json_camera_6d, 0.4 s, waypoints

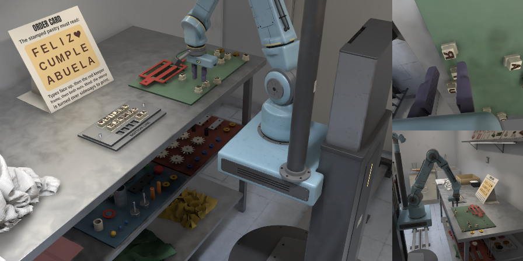R 0 -194 1803, 0 84 54, -83 -30 47, 27. Base. Camera 1739, -1 -84 -55
{"arm": {"position": [0.000, -0.194, 1.803], "rotation": [-0.561, 0.444, -0.698, -0.827, -0.301, 0.474], "gripper": 0.027}, "base": [0.000, 0.000, 0.000]}

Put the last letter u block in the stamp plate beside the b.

{"arm": {"position": [0.065, -0.225, 1.862], "rotation": [-0.578, 0.441, -0.687, -0.816, -0.311, 0.487], "gripper": 0.027}, "base": [0.000, 0.000, 0.000]}
